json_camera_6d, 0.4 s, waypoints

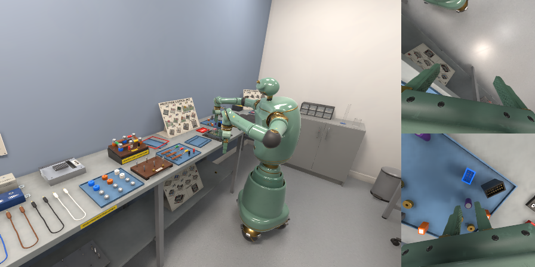R 158 -132 1935, -7 93 37, 16 38 -91, 27. L 148 87 1181, -7 93 37, -7 36 -93, 110. Base. Camera 627, 7 -93 -37
{"right": {"position": [0.158, -0.132, 1.935], "rotation": [0.984, 0.001, 0.179, 0.165, 0.375, -0.912], "gripper": 0.027}, "left": {"position": [0.148, 0.087, 1.181], "rotation": [0.995, 0.091, -0.037, -0.068, 0.364, -0.929], "gripper": 0.110}, "base": [0.000, 0.000, 0.000]}

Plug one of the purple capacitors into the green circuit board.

{"right": {"position": [0.156, -0.110, 1.943], "rotation": [0.982, 0.000, 0.187, 0.174, 0.368, -0.914], "gripper": 0.027}, "left": {"position": [0.148, 0.087, 1.181], "rotation": [0.995, 0.091, -0.037, -0.068, 0.363, -0.929], "gripper": 0.110}, "base": [0.000, 0.000, 0.000]}
